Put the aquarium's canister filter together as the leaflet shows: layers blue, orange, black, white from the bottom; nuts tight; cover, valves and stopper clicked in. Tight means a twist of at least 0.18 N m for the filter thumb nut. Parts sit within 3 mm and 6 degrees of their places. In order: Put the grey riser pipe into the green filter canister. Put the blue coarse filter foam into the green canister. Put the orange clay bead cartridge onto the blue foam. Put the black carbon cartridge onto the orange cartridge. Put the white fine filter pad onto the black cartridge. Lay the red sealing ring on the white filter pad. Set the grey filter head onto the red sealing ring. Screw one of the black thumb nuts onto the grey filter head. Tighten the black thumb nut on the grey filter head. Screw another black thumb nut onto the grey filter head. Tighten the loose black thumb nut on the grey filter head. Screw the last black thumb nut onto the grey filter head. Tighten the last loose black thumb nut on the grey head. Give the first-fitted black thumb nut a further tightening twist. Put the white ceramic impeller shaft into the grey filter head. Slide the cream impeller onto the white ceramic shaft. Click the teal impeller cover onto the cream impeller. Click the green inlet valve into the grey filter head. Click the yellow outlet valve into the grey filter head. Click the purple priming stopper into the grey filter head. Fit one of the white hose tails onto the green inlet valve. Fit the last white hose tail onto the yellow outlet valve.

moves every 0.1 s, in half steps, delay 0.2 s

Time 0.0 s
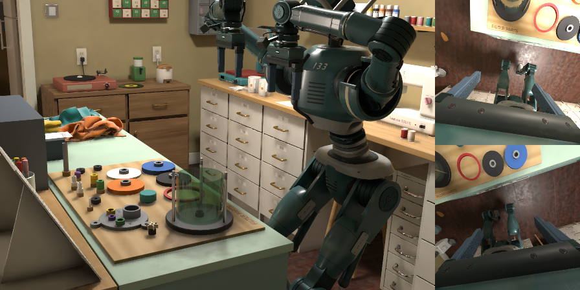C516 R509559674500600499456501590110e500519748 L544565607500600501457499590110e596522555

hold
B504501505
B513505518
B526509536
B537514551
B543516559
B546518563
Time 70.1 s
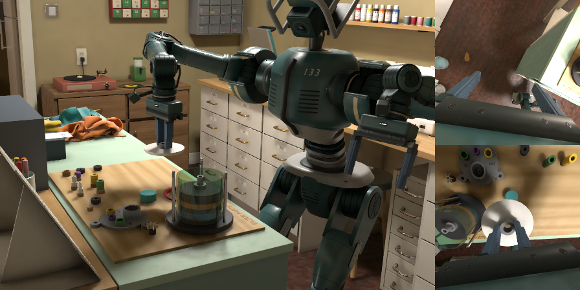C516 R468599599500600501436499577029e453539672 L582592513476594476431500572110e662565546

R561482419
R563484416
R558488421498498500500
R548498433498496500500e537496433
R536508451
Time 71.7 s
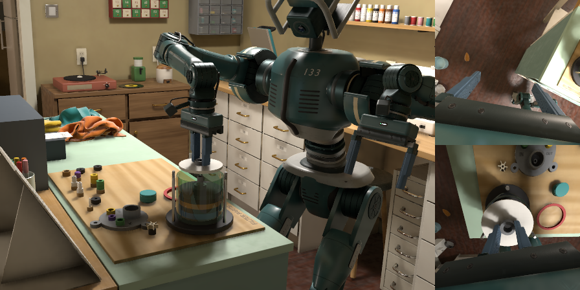C516 R490602570500600500434500575029e465539640 L582592513476594476431500572110e662566546

R500522500
R500526500
R500528500
R502526500
R502516500
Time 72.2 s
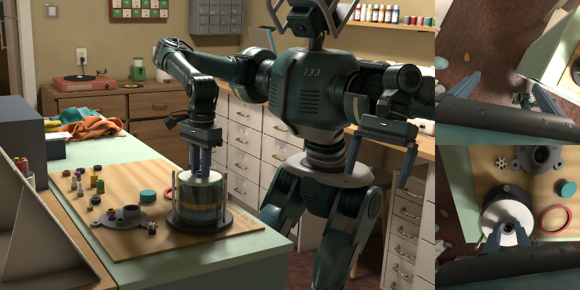C516 R490610570500600500434500575029e464543639 L582592513476594476431500572110e662566546

hold
hold
R500502500502500500512
hold
hold
hold
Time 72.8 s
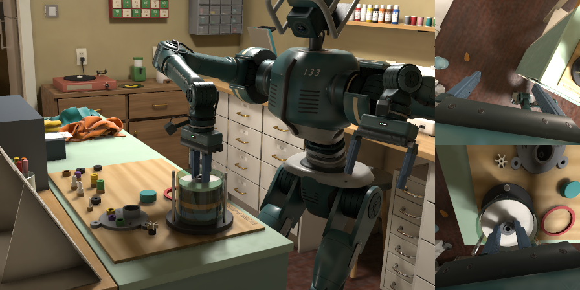C516 R490611570500600501434499575035e465544638 L582592513476594476431500572110e662566546

R498488500
R498470500
R495454509
R491446522e492466528
R483452541500500500497
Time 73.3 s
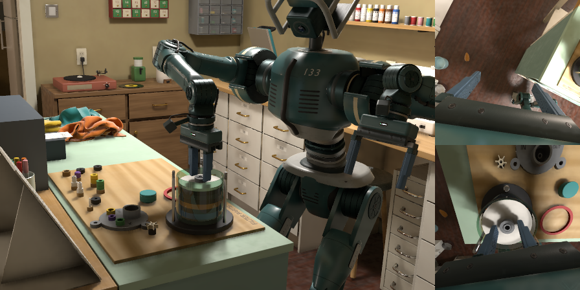C516 R490609570500600501434499575041e465543639 L582592513476594476431500572110e662566546

R474468565
R468490585500500498495
R463504595
R460514600500502500500e468504599
R460516600e475506604
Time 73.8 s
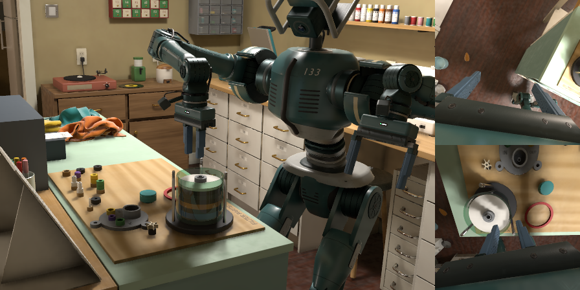C516 R483599587500600500434500575036e456537659 L582592513476594476431500572110e663565546

R462518600502500500496e481514603
R460524602e487522606
R463536593502502500500e494526598
R469556582
R478574561
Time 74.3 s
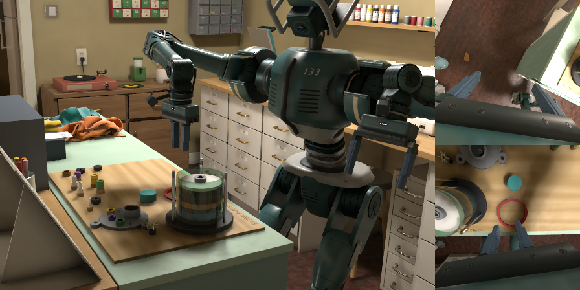C516 R474604611500600500434500575032e452540683 L582592513476594476431500572110e663565546

R486588539
R495580517500500502497
R499562506500500502497
R500542502
hold
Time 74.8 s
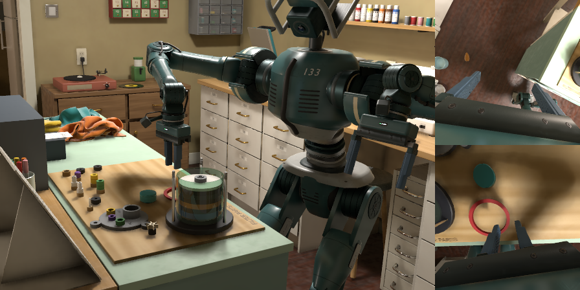C516 R468623626500600500435500576029e451551696 L582592513476594476431500572110e662565546

R500502498
hold
hold
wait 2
R500518500500500498497
R500536500
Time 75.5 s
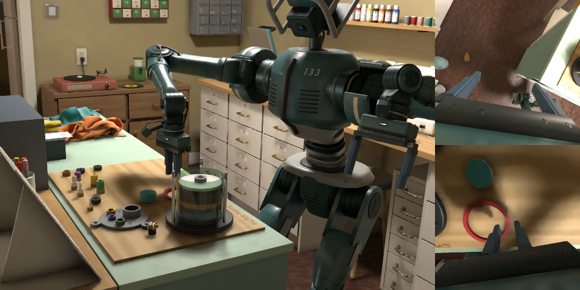C516 R468629626500600500435500576029e451553695 L582592513476594476431500572110e662565546

R500540500e498510486
R502534500
R502524500
R500516502
R500508500
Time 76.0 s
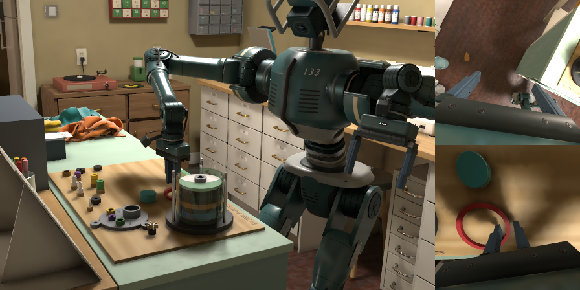C516 R468636626501600500435500576026e450555693 L582592513476594476431500572110e662565546

hold
R500500500
R500500500500500500481
hold
hold
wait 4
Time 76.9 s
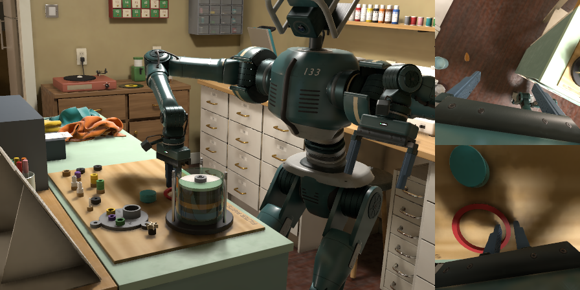C516 R468639626501600500435500576026e450556693 L582592513476594476431500572110e662565546

hold
R500502500
hold
R500502500500500500497
hold
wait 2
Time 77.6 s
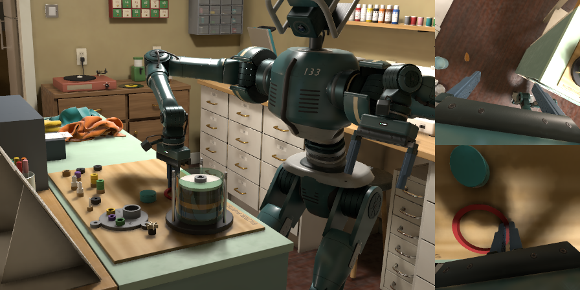C516 R468639626501600500435500576009e450556693 L582592513476594476431500572110e662565546

hold
R498478500
R498452500
R500428498
R500408498
R500398498e509460517
R501396494e509456507
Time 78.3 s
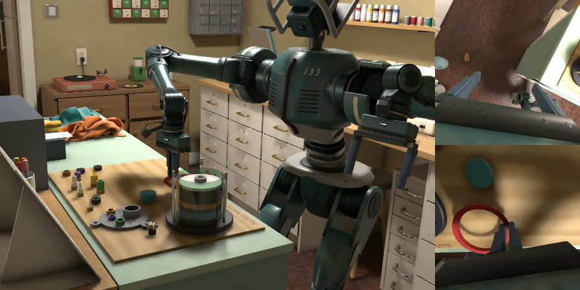C516 R468624626500600500435500576009e451551696 L582592513476594476431500572110e662565546

R504404477500502500500e506458487
R511416460
R518440436502504500500
R525460417500506500500
R529480406500506500500
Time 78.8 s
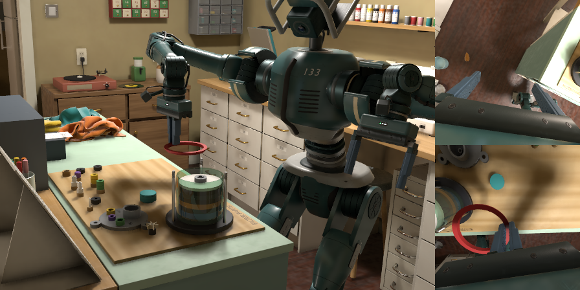C516 R470599617500600500436500577009e452540689 L582592513476594476431500572110e662565546

R532492401500506500500e513480394
R532500399e519484397
R530504404498504500500e524494403
R525512419498506500500e523504419
R518518436e518508440
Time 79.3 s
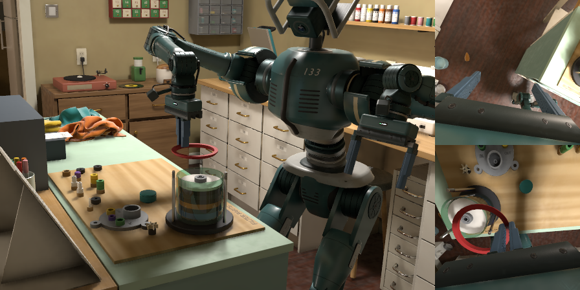C516 R479597590500600501440500580009e456535661 L582592513476594476431500572110e662565546

R510524462498502500500
R503526483
R501516496
R500506500
hold
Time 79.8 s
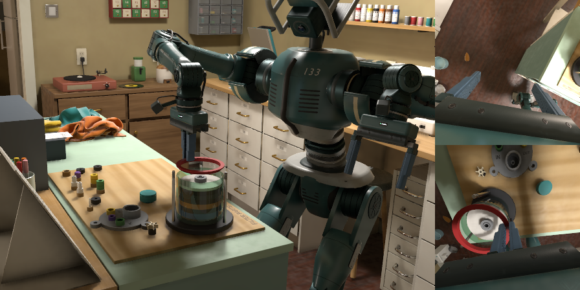C516 R482602581500600500442500581009e459537651 L582592513476594476431500572110e662565546

hold
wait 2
R500510502
R500520502500500498500
R500520502
R500516500
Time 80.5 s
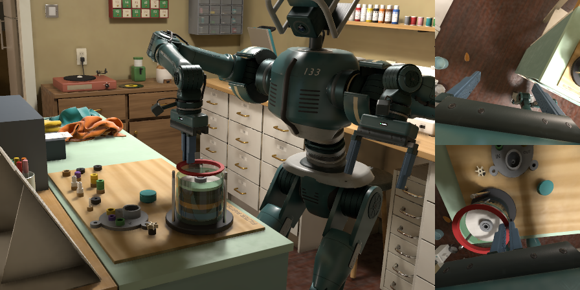C516 R482604581500600500442500581009e459538651 L582592513476594476431500572110e662565546

R500516500
R500514500
R500508500
hold
hold
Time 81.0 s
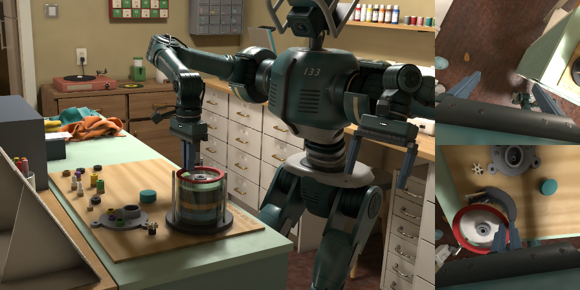C516 R482608581501600500442501581009e458541651 L582592513476594476431500572110e662565546

R500502500500500500511
hold
hold
hold
R500492500
R500478498
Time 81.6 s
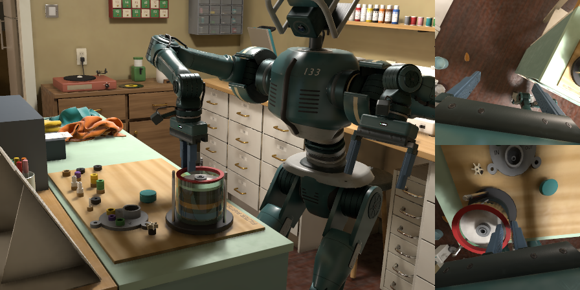C516 R482608581501600500442501581020e458541651 L582592513476594476431500572110e662565546

R493466497500500500503
R485462496
R472470492500498500508
R457486487
R442506483502498502511
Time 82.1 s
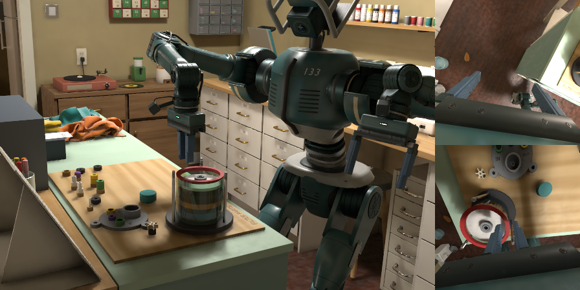C516 R478600580501600500441501581031e459538652 L582592513476594476431500572110e662565546

R428524480502496502500
R423538478500496500514
R419548479498496500500
R425556478500496502512
R432564479500496502500
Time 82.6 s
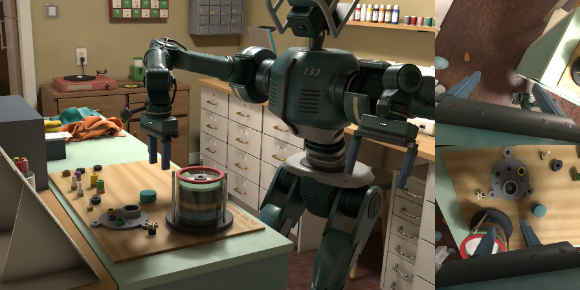C516 R459607574501600500439501579054e458545649 L582592513476594476431500572110e662565546

R447562485498496502504e506534477
R464556492
R479544495
R491534495500500500500
R498522498
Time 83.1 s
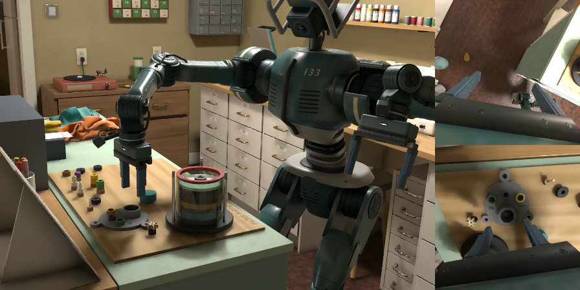C516 R446622571500600500437500577066e459554644 L582592513476594476431500572110e662566546

R500510500
hold
hold
R500518498500500500496
R500536498
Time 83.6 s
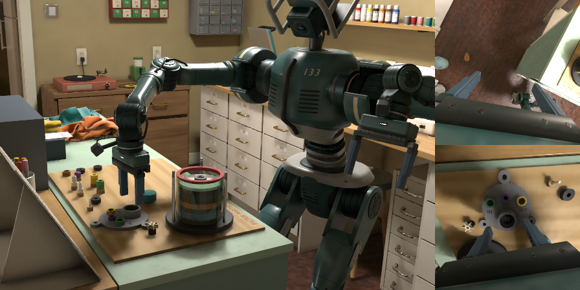C516 R446625571500600500437500577066e460557642 L582592513476594476431500572110e662565546

R502538500
R500532500
R500524500
R502516500
hold
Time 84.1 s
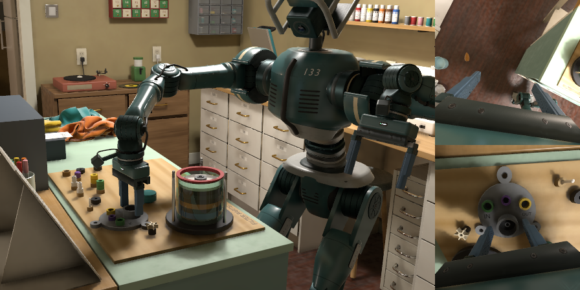C516 R446634570500600500437500577062e460562641 L582592513476594476431500572110e662565546

R500502500
R500500500498500500471
hold
R500500500
hold
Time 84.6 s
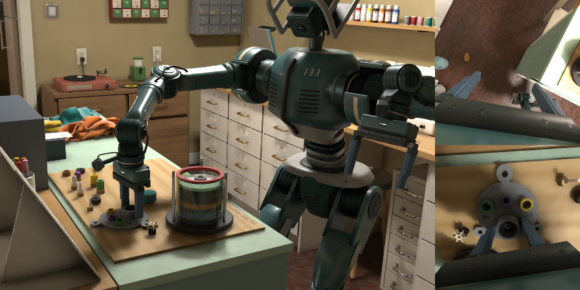C516 R446635570500600500437500578054e460562641 L582592513476594476431500572110e662565546

hold
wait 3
R500480500
R498454500
R498424498
R500406498
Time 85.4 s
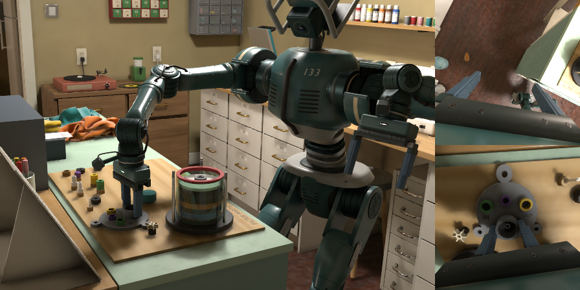C516 R446632570500600500437500577045e460560642 L582592513476594476431500572110e662565546

R502398500
R504396499
R518402499e509442503
R536414500e509448505
R563432502
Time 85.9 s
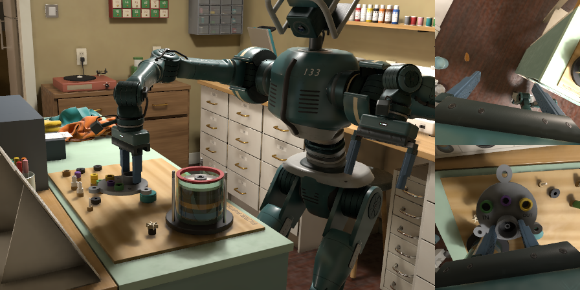C516 R447606570500600499437501577045e460546644 L582592513476594476431500572110e662565546

R582454503
R596472502
R602486503
R604492505
R602492503
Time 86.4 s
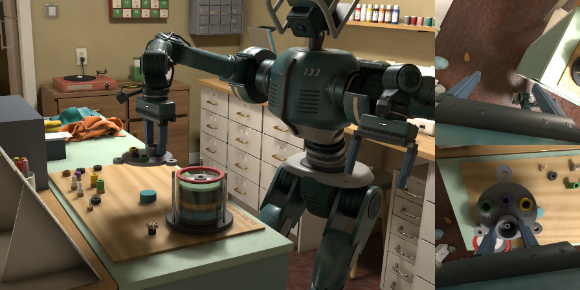C516 R465593571500600500437500577045e462538646 L582592513476594476431500572110e662565546

R594494503e518478485
R580498503500498500500
R553506503
R529512501
R512508500
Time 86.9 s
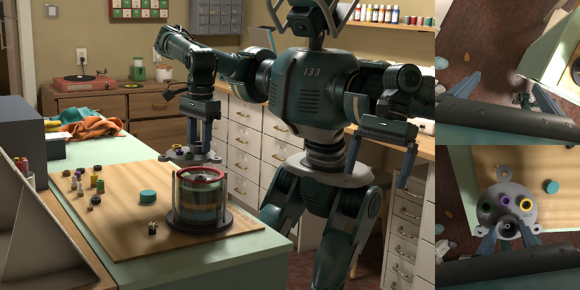C516 R491592572500600500436500577045e466533642 L582592513476594476431500572110e662565546

hold
R500500500
hold
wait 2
R500510502
R499520504
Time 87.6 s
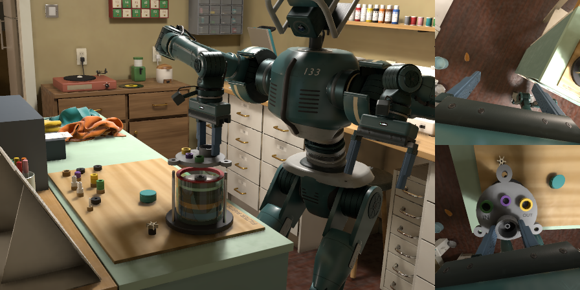C516 R495594572500600500436500577045e466534641 L582592513476594476431500572110e662565546

R498520502
R500516500498502500500
R500514500
R500514500
R500514500
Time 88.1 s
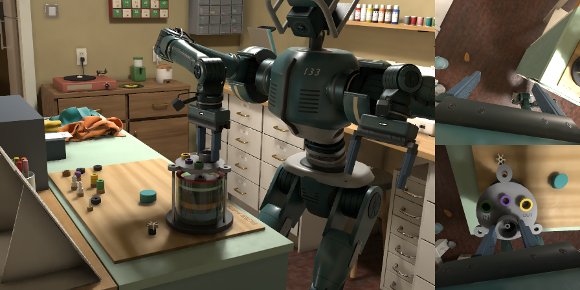C516 R495598573500600500437500577045e465536641 L582592513476594476431500572110e663565546

R500514500
R500514500
R500512500
R500508500
hold
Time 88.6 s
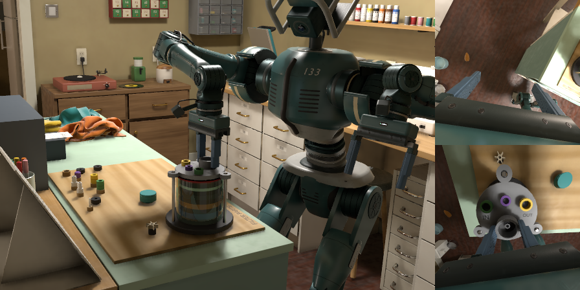C516 R494602573500600499437500577045e465537641 L582592513476594476431500572110e663565546

hold
R500502500500500498511
hold
hold
hold
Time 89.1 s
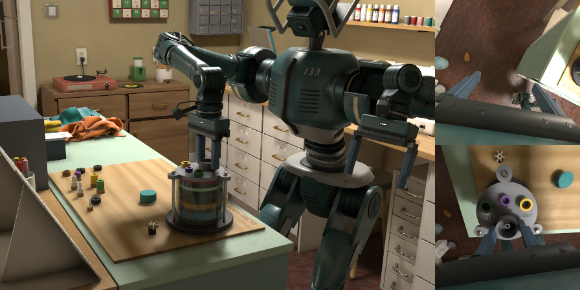C516 R494603573501600500437500577051e465538641 L582592513476594476431500572110e663565546

R500490500
R500470500
R494452501
R487446504
R471456509500498502500
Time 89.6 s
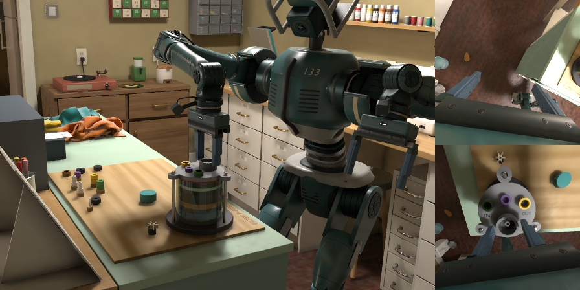C516 R494599573501600500437501577056e465537641 L582592513476594476431500572110e663565546

R452476514e490488526
R434500519500498500497e481502532
R421524523502496500500e474518537
R409538527502496500500e470526539
R409542527500496500500
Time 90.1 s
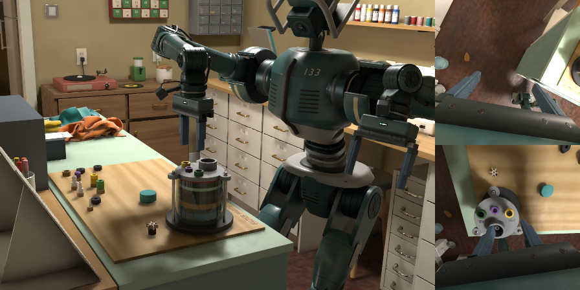C516 R479593577500600500435500576053e461535650 L582592513476594476431500572110e662565546

R412542529500496500500
R408544530500496500500
R407544528500496502497
R407544528
R409544527500496500500
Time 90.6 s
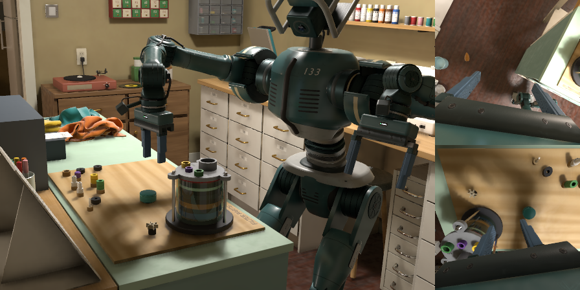C516 R457604584501600500432501573053e455542658 L582592513476594476431500572110e663565546

R410544529500496500500
R410544529500496502500
R411546527
R417548524500498500497
R429548522500496500500
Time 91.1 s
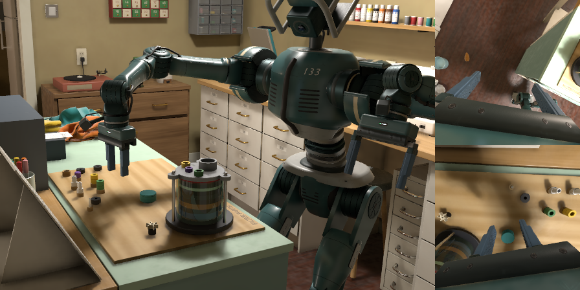C516 R431616592500600500430500571050e452551663 L582592513476594476431500572110e663565546

R448546517
R475538508
R490524502
hold
R500502500
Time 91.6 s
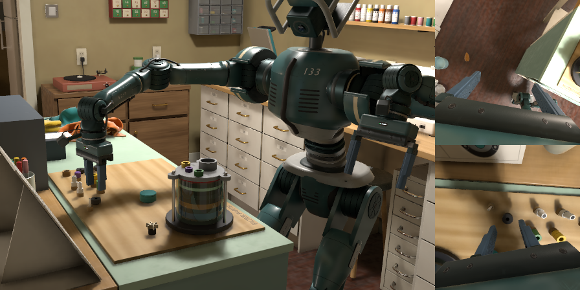C516 R417628596501600500428501570047e452560661 L582592513476594476431500572110e663565546

hold
hold
R500518498500500500497e503502491 Le500502500
R500536498502500502496
R502540498
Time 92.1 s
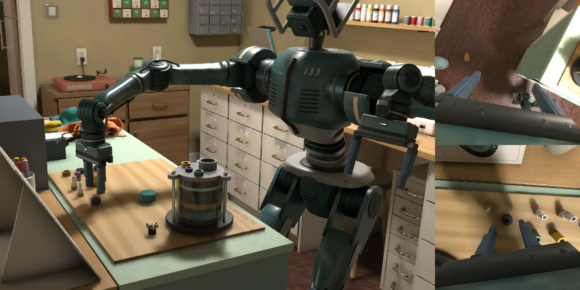C516 R417629596500600500428500570047e452560661 L582592513476594476431500572110e663565546

R502532500
R500522500
R500516500
hold
hold
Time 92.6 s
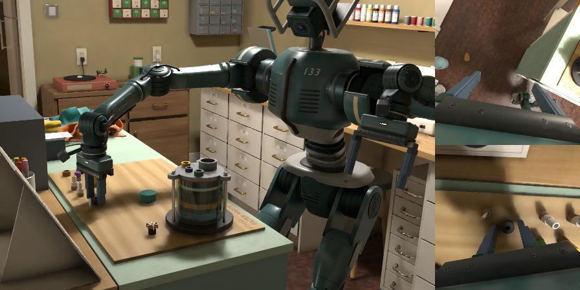C516 R417638596500600501428499570043e453564658 L582592513476594476431500572110e662565546

R498500500500500500475
hold
R500502500
hold
hold
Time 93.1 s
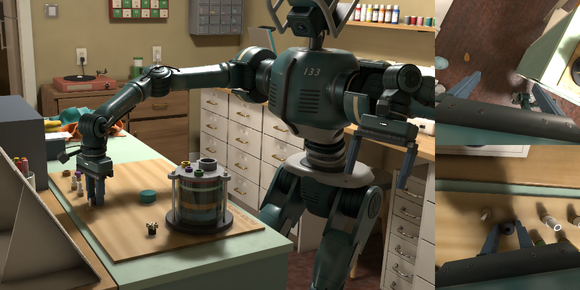C516 R417638596500600501428499570027e453564658 L582592513476594476431500572110e662565546

hold
R500500500500500500491
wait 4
R500480500
R500456500500498500500
R504428497498494500500
R509414494500488498500
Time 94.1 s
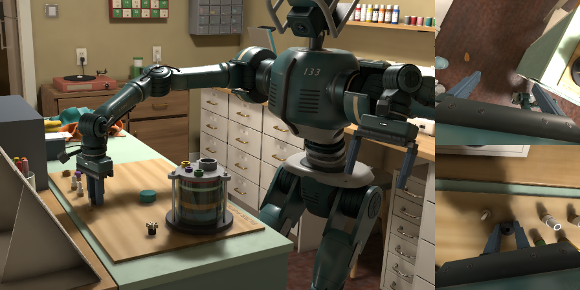C516 R417635596499600501428499570026e452562659 L582592513476594476431500572110e662565546

R524408488500486498500
R543416481502488500500
R564432473502488500500
R582448466500486500500
R589462465500486500500e509468490
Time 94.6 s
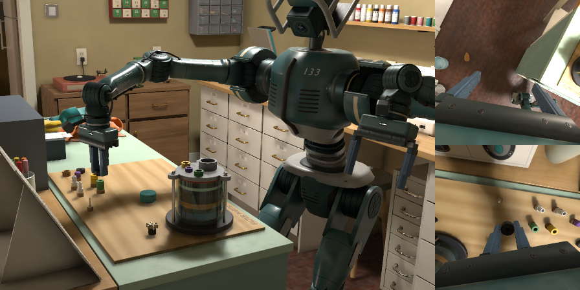C516 R422615593499600500422499562026e452552661 L582592513476594476431500572110e662565546

R591470462500486498500e511472482
R591476462500486498500e512480476
R595474462500486498500e515480469
R593474462500486498500
R591474462500486500500
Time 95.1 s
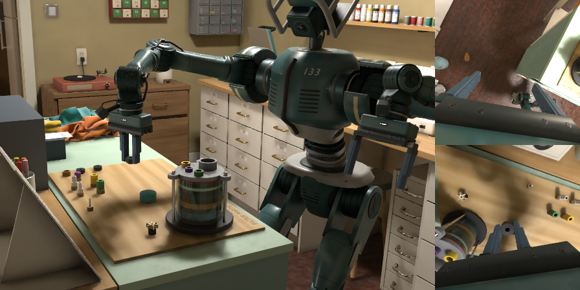C516 R446604584499600500414499551026e455544658 L582592513476594476431500572110e662565546

R593476462500486500500
R593476462500488498500
R593474462500488498500
R591474462500486500500
R593476462500486500500e540480451
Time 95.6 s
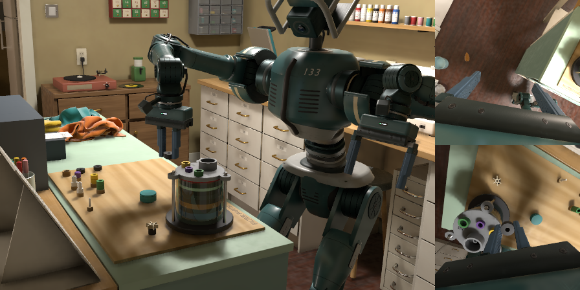C516 R472597573500600501408500540026e461540647 L582592513476594476431500572110e662565546

R591478462500486500500e544482450
R583488466498488500500e541490455
R574502469498490498500
R553518479500490498500
R534532486500492500500
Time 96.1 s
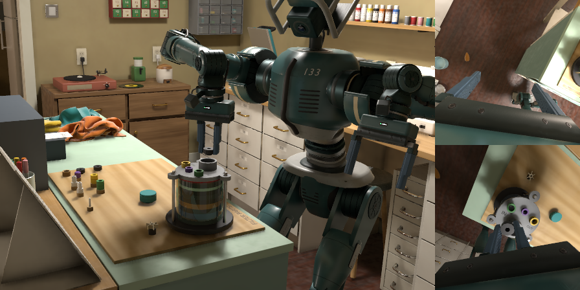C516 R497591563499600501404499528026e472536633 L582592513476594476431500572110e662565546

R517534493500496500500
R508530499
R500516500500498498500
hold
hold
